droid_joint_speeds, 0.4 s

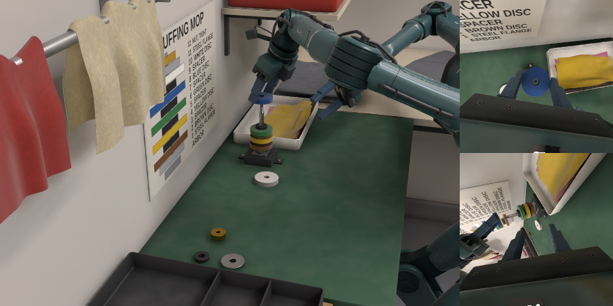R joints 104 69 -115 133 -135 21 -45, 448 -122 113, 59 66 -46, -31 -35 -89, 50. L joints 114 15 -103 79 96 -69 -135, 574 5 183, 41 -15 -90, -34 -94 0, 55. Torso joints 276. Base. Camera 229 1330 700, 28 -85 -44, -95 -30 -1

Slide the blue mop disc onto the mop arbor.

[0.00, 0.00, 0.00, 0.00, 0.00, 0.00, 0.00, 0.54, -0.02, 0.00, -0.01, 0.01, -0.02, 0.01, 0.01, 0.51, 0.000, 0.000, 0.000, 0.000]
